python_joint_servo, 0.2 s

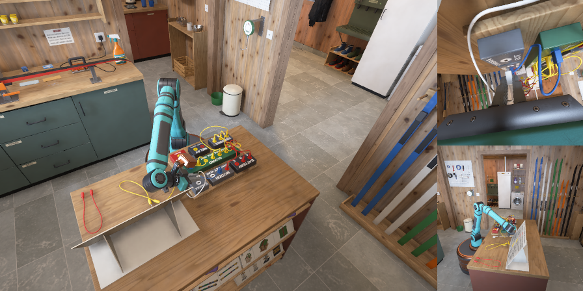R joints 12 16 93 52 108 -123, 717 34 102, -32 83 -46, -93 -36 0, 12. Base. Camera 1442 -65 979, -71 20 -67, 23 97 4
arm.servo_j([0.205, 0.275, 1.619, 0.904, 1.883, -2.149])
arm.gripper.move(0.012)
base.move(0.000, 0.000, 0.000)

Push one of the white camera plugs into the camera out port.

arm.servo_j([0.204, 0.277, 1.629, 0.900, 1.874, -2.157])
arm.gripper.move(0.000)
